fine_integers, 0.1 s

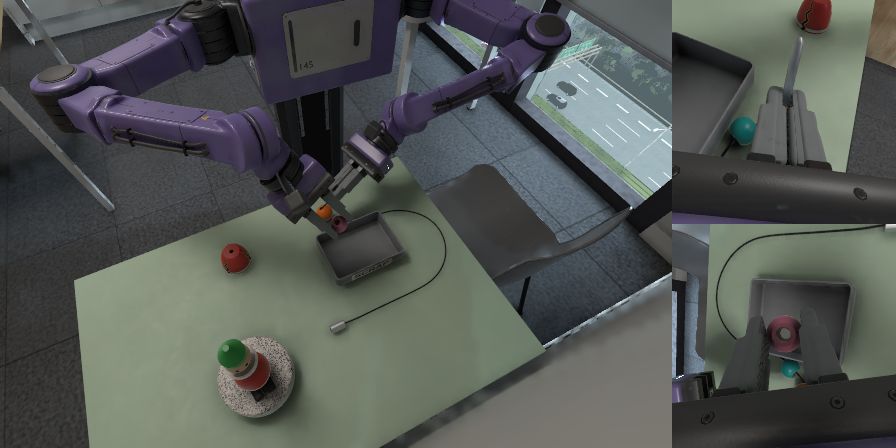R 531 -137 144, 35 50 -79, 35 -85 -38, 28. L 422 -101 78, 30 -84 -45, -94 -34 1, 6. Base. Camera 845 -249 672, -50 17 -85, 35 94 -2
53051,-13714,14388,-25709,-3588,-6079,2831,42196,-10119,7773,18490,-12965,11307,581,0,0,0

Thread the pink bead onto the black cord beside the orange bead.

47941,-13173,15340,-24936,-3894,-5606,1859,42205,-10091,7785,18484,-12969,11326,0,0,0,-1
